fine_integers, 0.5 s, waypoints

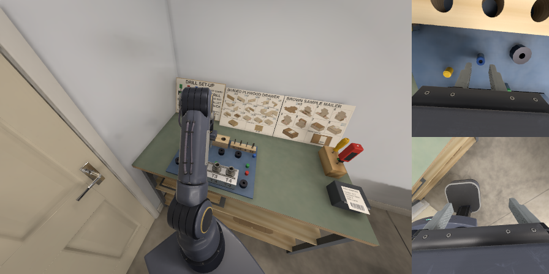R 391 -278 1197, 0 0 -100, 0 -100 0, 110. L 380 538 935, -1 -1 -100, 57 -82 0, 33. Base. Head 54 45. Camera 21 67 1597, 42 57 -71, 80 -59 0
39141,-27774,119658,-31408,5,30,11000,37978,53813,93477,29932,9413,-123,3333,0,0,0,9344,7840

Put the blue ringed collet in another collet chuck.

39122,-27793,119665,-31405,6,18,11000,38104,53788,90627,29964,9431,-14,3333,3,-2,-2,9323,7833
